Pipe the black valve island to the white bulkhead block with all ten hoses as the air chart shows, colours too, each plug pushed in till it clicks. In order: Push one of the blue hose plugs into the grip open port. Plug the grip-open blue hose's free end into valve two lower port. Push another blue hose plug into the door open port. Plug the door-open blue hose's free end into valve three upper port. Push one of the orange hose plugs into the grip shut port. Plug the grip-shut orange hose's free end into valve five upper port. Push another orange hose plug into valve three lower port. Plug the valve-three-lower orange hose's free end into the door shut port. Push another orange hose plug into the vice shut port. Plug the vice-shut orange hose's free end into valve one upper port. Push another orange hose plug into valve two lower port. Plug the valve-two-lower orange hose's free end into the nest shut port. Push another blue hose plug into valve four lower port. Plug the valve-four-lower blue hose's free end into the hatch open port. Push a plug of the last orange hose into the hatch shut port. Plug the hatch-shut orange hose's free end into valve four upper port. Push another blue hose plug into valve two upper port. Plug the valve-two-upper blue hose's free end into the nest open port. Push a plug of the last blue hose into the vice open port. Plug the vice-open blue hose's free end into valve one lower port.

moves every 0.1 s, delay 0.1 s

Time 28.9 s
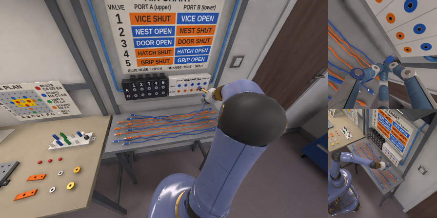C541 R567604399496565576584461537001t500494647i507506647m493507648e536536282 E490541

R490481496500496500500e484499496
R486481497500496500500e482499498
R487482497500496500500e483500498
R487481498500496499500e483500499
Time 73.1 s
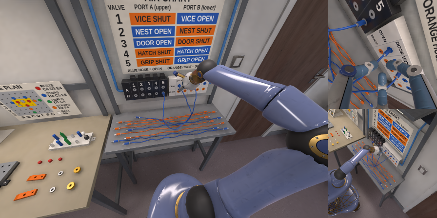C541 R529583395484568572577463552019t500482647i515509646m484509646e574548277 E490541

hold
R494497493500499500500t500498500i503501500m498501500
R486494485500497500500
R476494479500496500500i502501500
R467498478499496500500e494496493
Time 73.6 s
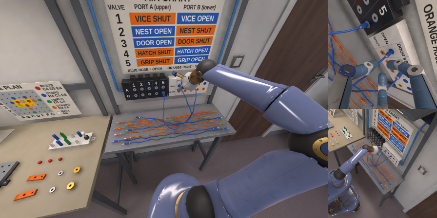C541 R525581391482567572575463554023t500480647i517509646m483510646e574547274 E490541

R459502479499495500500e490494496
R455505480499495500500e487493499
R453508481499494500500e485492501
R452512484499494500500e483492504
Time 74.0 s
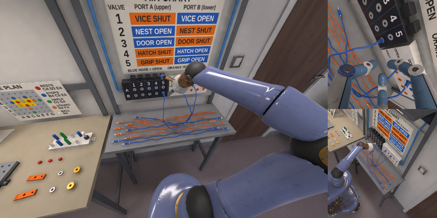C541 R508582382478568570572463559024t500480647i517510646m482510647e568544273 E490541

R453516488499494500500e480492507
R454519491499493500500e477492509
R455523495499492500500e475492510
R458527499499492500500e472492513
